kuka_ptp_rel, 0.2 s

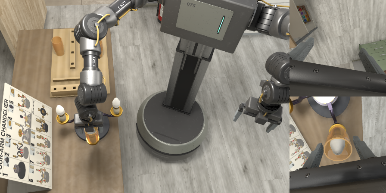R joints 98 20 -126 60 -64 22 105, 651 -297 211, 0 0 -100, -46 89 0, 72. L joints 133 34 -123 105 -75 31 155, 506 291 444, 0 0 -100, 0 100 0, 110. Torso joints 899. Base. Camera 1109 33 1369, -52 -13 -85, -34 94 6

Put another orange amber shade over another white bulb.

R: PTP_REL {A1 3.47, A2 0.81, A3 1.02, A4 1.90, A5 -3.10, A6 1.01, A7 -0.24}
L: PTP_REL {A1 0.06, A2 0.05, A3 0.04, A4 0.15, A5 -0.01, A6 -0.01, A7 0.10}
